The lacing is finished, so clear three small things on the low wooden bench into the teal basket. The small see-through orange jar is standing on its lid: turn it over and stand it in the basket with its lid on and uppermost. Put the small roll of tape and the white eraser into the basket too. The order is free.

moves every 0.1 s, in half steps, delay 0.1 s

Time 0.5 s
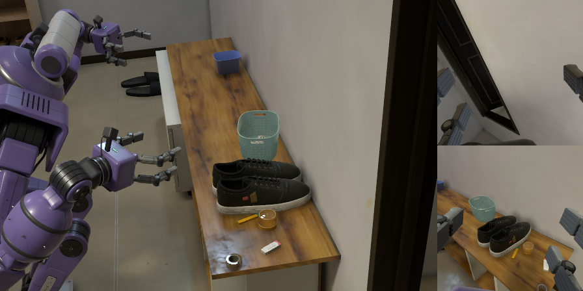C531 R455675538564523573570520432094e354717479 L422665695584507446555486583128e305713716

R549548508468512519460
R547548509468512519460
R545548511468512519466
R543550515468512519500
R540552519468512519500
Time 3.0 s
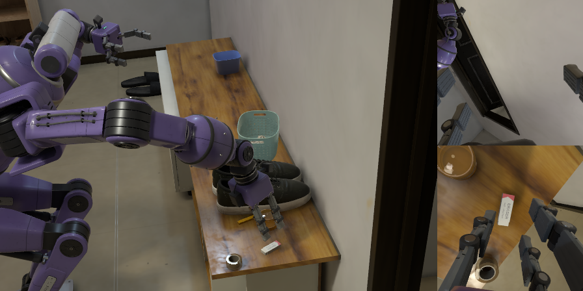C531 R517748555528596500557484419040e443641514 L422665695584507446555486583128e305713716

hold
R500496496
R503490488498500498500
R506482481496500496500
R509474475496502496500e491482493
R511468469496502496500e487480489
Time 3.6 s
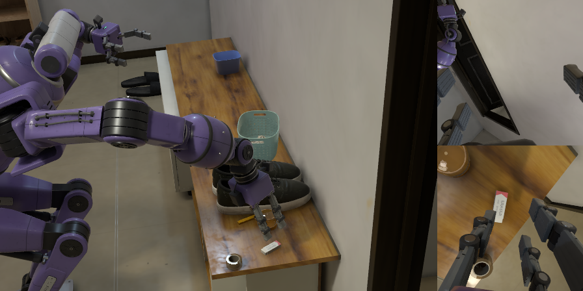C531 R518744551530595498555481419040e442639512 L422665695584507446555486583128e305713716

R512462463497502494500e482474484
R511456455495502491500e478472479
R510452449495504491500e475474475
R508450445495504491500e471474473
R504450442495504491500e467474470
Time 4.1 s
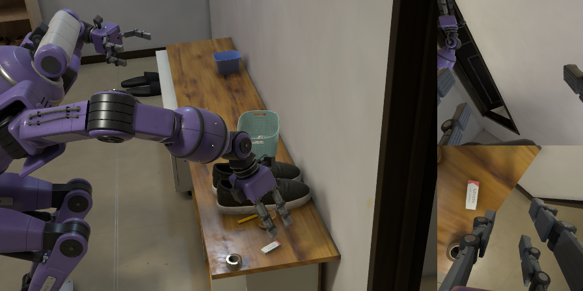C531 R521732539537593494552474419040e435632506 L422665695584507446555486583128e305713716

R503450440495504491500e465474470
R499452439497506492500e463478468
R497454439497506492500e460484463
R493460441499506492500e458490461
R488466446501506492500e458494461
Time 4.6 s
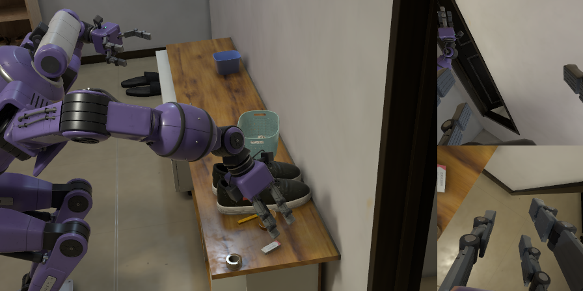C531 R520719522545589490546468417040e424627496 L422665695584507446555486582128e305713716

R483474452501504494500e458500461
R483482456503504494500e460504463
R480494460506508497500e462516462
R478504463508510499500e464530458
R477516471510510499500e468540458
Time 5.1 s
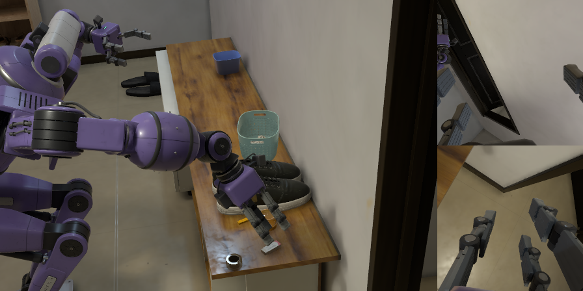C531 R515716510548587491539470413040e413631484 L422665695584507446555486582128e305713716

R480524484512508499500
R482532500514506502500e483550470
R486534515514504504500e491554475
R487536527514502504500e496556479
R488536539514498504500e498556482
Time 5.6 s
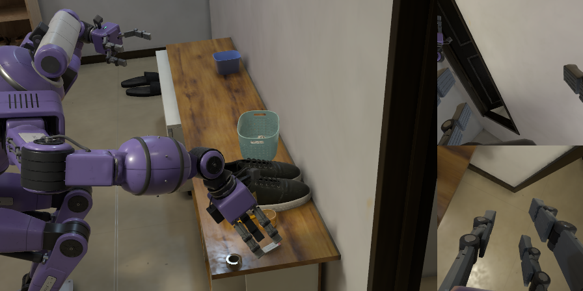C531 R510724512546589500535482408040e409646476 L422665695584507446555486583128e305713716

R494534550514496502500e509552491
R498530558512494501500e513550495
R495528562512494503500e516548500
R497524562510492503500e518542502
R499520562508492503500e521538506 Le500498500
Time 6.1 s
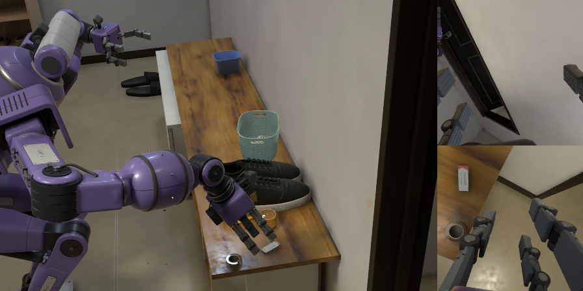C531 R509732527544589513540493409040e412659475 L422665695584507446555486583128e305713716

R499514560508492501500e521532508
R498512554508492501500e521528510
R499508546506494501500e519522510
R500506540504494500500e515516508
R498504532504494500500e509512505
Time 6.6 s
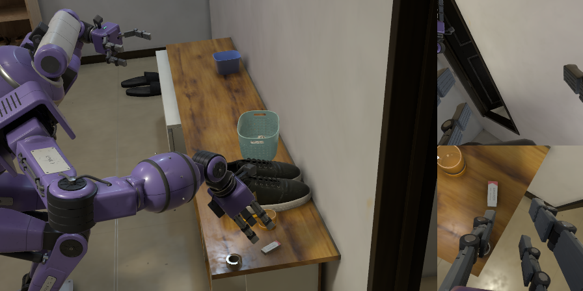C531 R509735541542588521546499411040e418666477 L422665695584507446555486583128e305713716

R500502522e508510505
R501500512e508504505
hold
hold
hold
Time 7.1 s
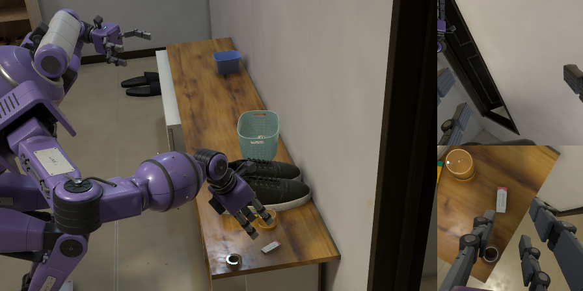C531 R508735544541588522547500412040e419667478 L422665695584507446555486583128e305713716

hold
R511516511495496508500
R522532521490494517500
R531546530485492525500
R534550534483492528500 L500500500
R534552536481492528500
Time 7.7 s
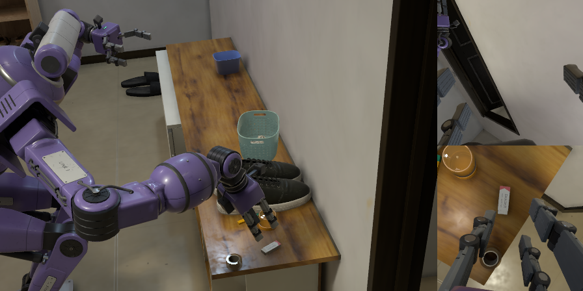C531 R514743549527595517552500415040e433682490 L422665694584507446555486583128e305713716

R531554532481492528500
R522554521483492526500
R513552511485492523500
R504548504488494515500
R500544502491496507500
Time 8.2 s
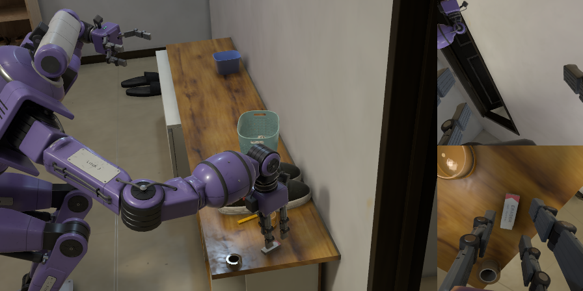C531 R520757555502600503558501419040e447691510 L422665695584507446555486583128e305713716

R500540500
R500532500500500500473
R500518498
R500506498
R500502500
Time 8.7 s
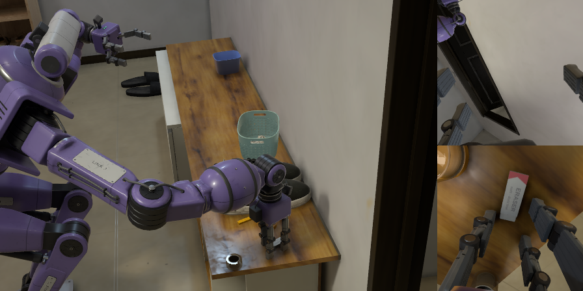C531 R520765555500600501559501419034e447694512 L422665695584507446555486583128e305713716

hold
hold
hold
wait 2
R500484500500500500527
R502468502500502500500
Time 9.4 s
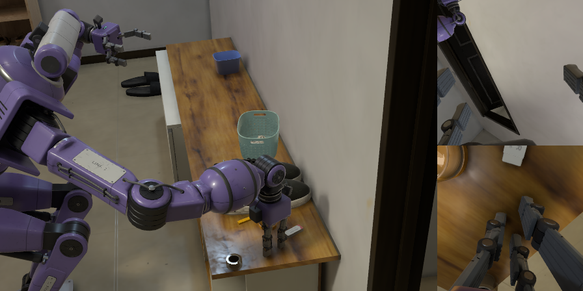C531 R519765555500600501559501419013e447694512 L422665695584507446555486583128e305713716

R515460512
R525462525500502500500
R534472534
R542482539500502500500
R546486541
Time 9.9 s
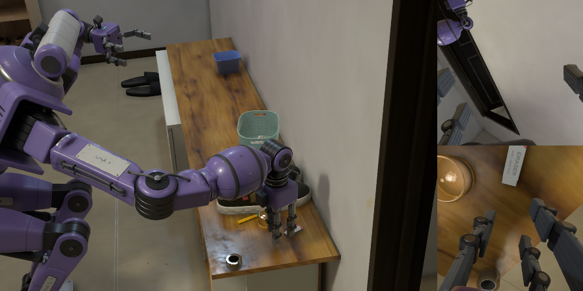C531 R528756563500600501557501418040e453690521 L422665694584507446555486583128e305713716

R543488543498502498500
R542496541
R538510534500502498500
R524526521500504498500
R509536509
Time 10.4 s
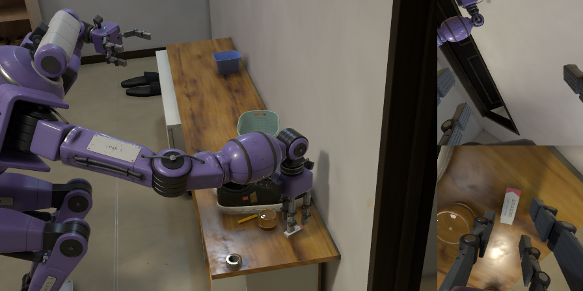C531 R537758572500600501555500417040e459689538 L422665695584507446555486583128e305713716

R502536502
R500530500
R500524500
R500520500500500498473
R500512498
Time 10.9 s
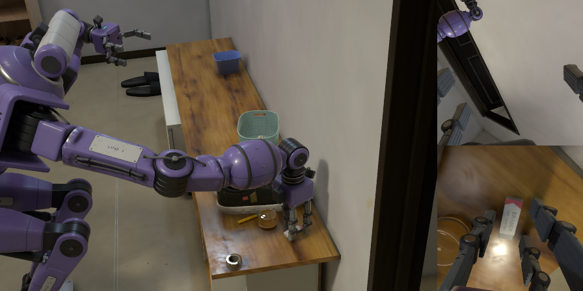C531 R537765572501600501555500417040e459692540 L422665695584507446555486583128e305713716

R500506498
hold
hold
hold
hold
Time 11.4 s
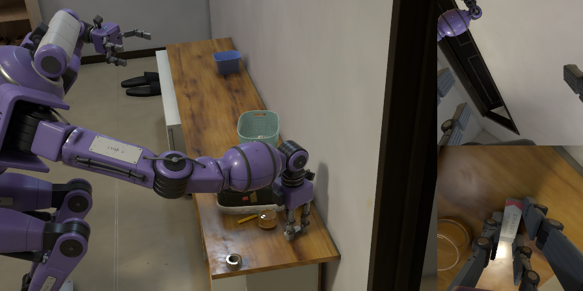C531 R537766572501600501555500417018e459693540 L422665695584507446555486583128e305713716

hold
hold
R500470500505496492494 L509504491502506498460
R502440500510490485500 L520510482502512496460
R502418500517486478500 L527514471503516492460
R500408502519482476500 L534518468505520491500
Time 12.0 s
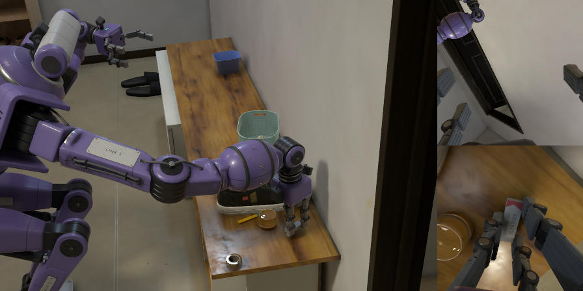C531 R537755572512599507560498420018e456690527 L426667691579505439561483578121e311715718

R500404502519482476500 L536520464507522491460
R500404504519482474500 L536520464507522493460
R495412508519482474500 L536520464505522492460
R489420509519482474500 L536520464505524491460
R482432514519482474500 L538520466505524491460
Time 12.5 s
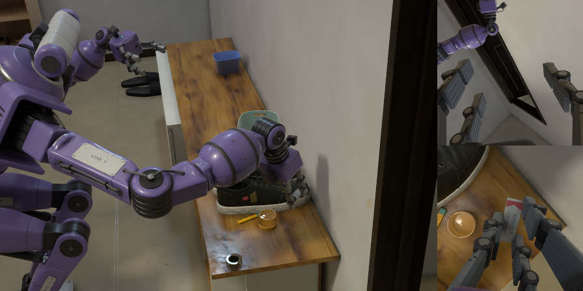C531 R537732573532592525571495430018e448685508 L435672682566502425573474563083e327720723

R478440518519482474500 L538520466507522493460
R472450521519482474500 L536520464507522493475
R467458523517482474500 L536520464505522491500
R463466528517482474500 L536518466505522491500
R458470530519480474500 L536520466507522491500
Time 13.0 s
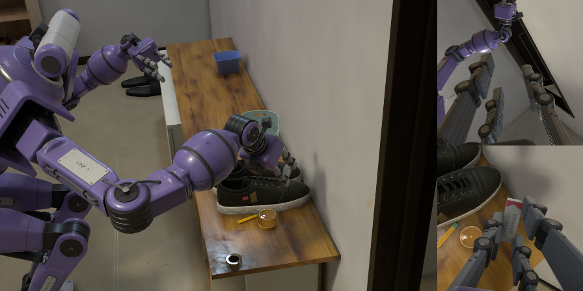C531 R529717578547575546580486441018e436683494 L445677672548501412582464544033e346721725

R454476531519480474500 L536520466507522491500
R452482533519482474500 L536520466507522493500
R450486537519482474500 L536520466507522493500
R448486536519482474500 L536518466505522491500
R448486536517482474500 L536518466505522491500
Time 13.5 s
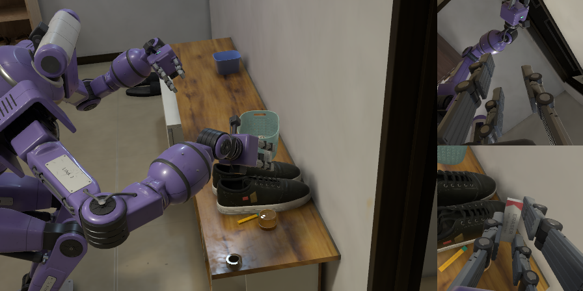C531 R516711588554553566584474452018e425685484 L455683662527503404586455523033e366721725

R445486538517482474500 L536520466507522491500
R443486540519482474500 L536520466507522491500
R443484540519482474500 L536520466507522491500
R441484540517482474500 L534520466507520491500
R439484540517482474500 L534520466505520492500
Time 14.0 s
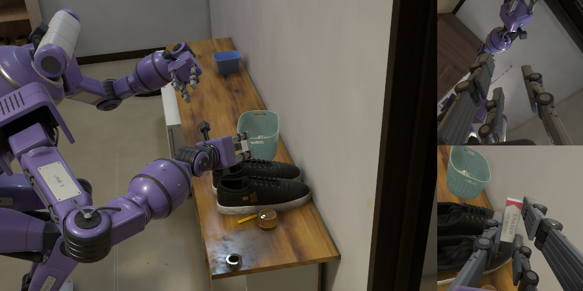C531 R501707598552527581583460460018e417690480 L465688653506507400584446501033e387720720

R437486541519482474500 L534520466505522492500
R437486543519482474500 L534520466507522491500
R435482545517482474500 L530518463507522491500
R435482543517482474500 L528518463507522491500
R435484541517482474500 L520516462507520491500
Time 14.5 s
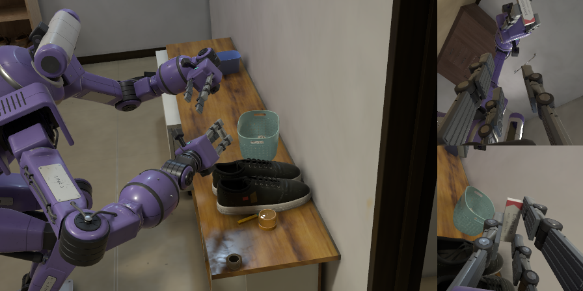C531 R483703610541500591576446465018e418690481 L474693643485512402577440481033e407717710

R439486540515482475500 L512514463505518492500
R452486531510486481500 L502510466505514494500
R468490521507490489500 L495506471505510494500
R483496512505494494500 L494502483
hold
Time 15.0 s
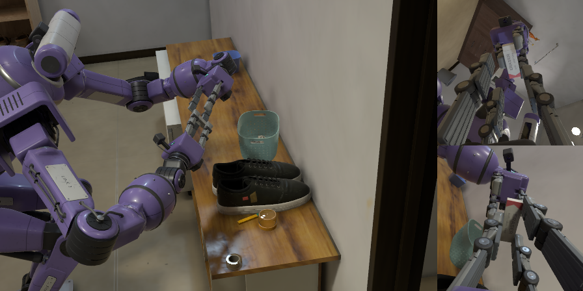C531 R471699618528483594570437468018e421693484 L475696634472518406570436467033e415715704

hold
hold
L494504481
L488508462498500502500
L486506460
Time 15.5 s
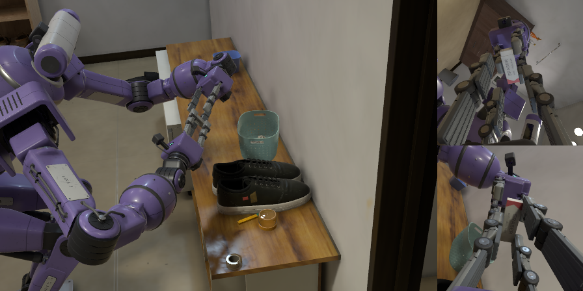C531 R470699618528483595570436468018e421693484 L474697630472517405570437468033e414717703

L491504471500498500480
L496504485
L499502494
hold
hold
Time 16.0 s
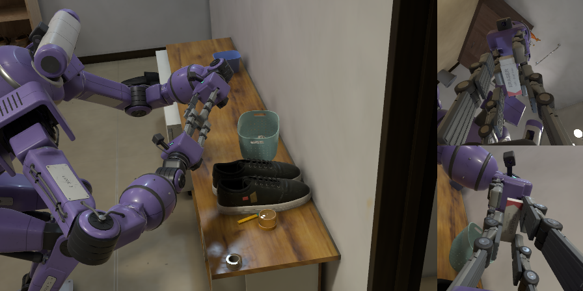C531 R470699618528483595570437468018e421693484 L473698626473517405571437468033e413719702

hold
hold
hold
hold
R500500500500500500513 L500500500500500500494
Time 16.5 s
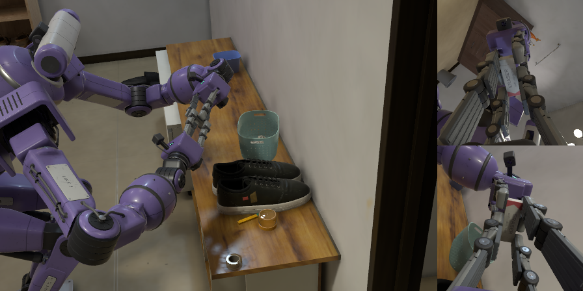C531 R470699618528483595570436468018e421693484 L473698626473517405571437468018e413719702

hold
hold
hold
hold
hold
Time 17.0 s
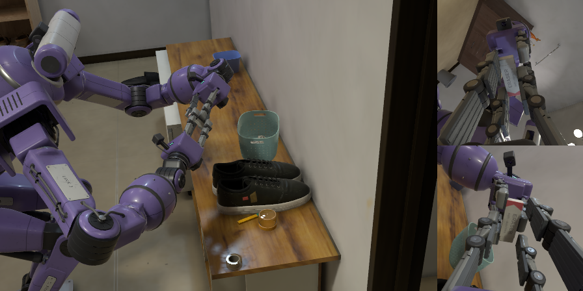C531 R470699618528483595570436468031e421693484 L473698626473517405571437468018e413719702

R498502484 L504498517
R493508455500502502500 L515496546502502498500
R497514437497508510539 L529502568509504493500
R511516441494516519500 L538516571520508484500
R524516450491520525500 L543526567526512481500e538428518
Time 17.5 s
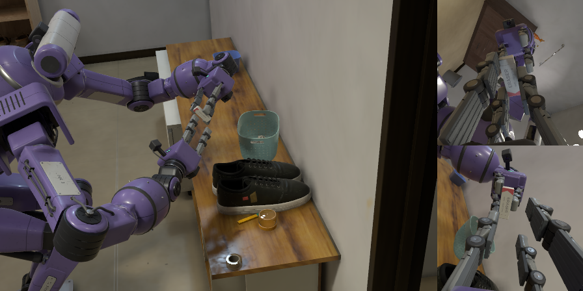C531 R471702605537490592574443464031e414683477 L479700640470528409564435460018e417712704

R529514457491522527500 L543530561528512479500e536416522
R530512461491522527500 L542532557529510477500e532418520
R530512463491520527500 L540532555529510477500e528420515
R532514465493520527500 L540534555528510479500e527426507
R536516464491522527500 L542532557530510479500e527438495
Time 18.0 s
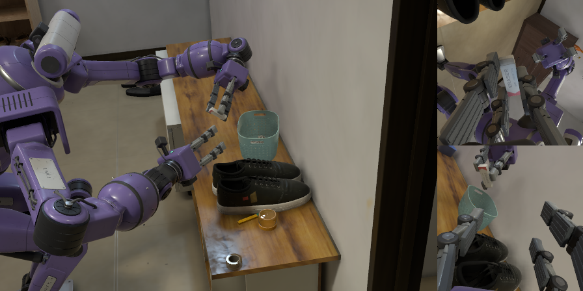C531 R480706595555509583578459453070e410673473 L491709656469555423546437437018e426690708

R540518462491522527500 L542532555531510477500
R539516460491522527500 L542532555529512477500
R535514460491522527500 L542534553528512479500
R530512461491522527500 L544534555528510479500
R526512463491522527500 L544534555529510477500
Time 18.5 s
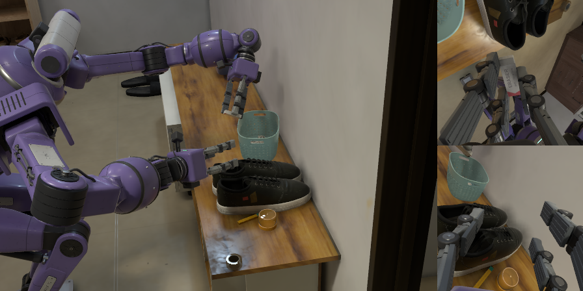C531 R490710584565531569576474440070e412657475 L502718671475578443527449418018e433680703

R524512462491522527500 L544534555529512477500
R526516465491522527500 L544536553531512477500
R528524469491522527500 L544540553531510477500
R529534475491522529500 L543544549529510477500
R530542481491520529500 L539550545528512479500
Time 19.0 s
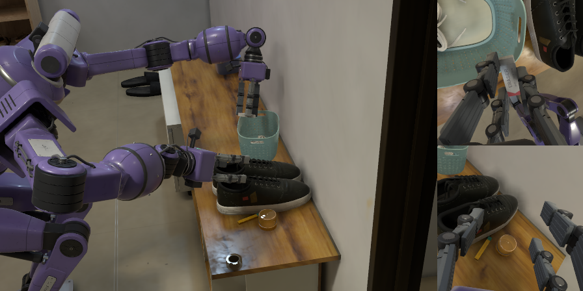C531 R497715577567551554568486428070e414654476 L513727685487593465510466406018e437675698

R531548489491520527500 L534556538528512479500
R531556495491522527500 L527566531529512477500
R530564503491522527500 L520580522527512477500
R529570509491520527500 L513592511527510477500
R529574511491520527500 L506592505525510479500
